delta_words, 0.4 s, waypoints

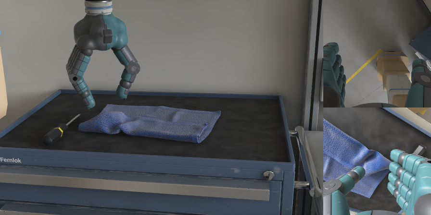R -142 301 1028, 0 100 1, -97 0 -26, 54, tips 0 -41 180, 43 39 184, 14 39 184, -14 39 184, -43 39 184. L -932 309 862, 0 100 0, 82 0 57, 156, tips 0 97 180, 43 -93 183, 14 -93 183, -14 -93 183, -43 -93 183. Camera 407, -1 32 95, 100 3 0

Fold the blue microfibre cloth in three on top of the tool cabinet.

R left 6 down 2 ccw 34 tipright 1 open 1t500499500i500500500m500500500r500500500l500500500 L right 0
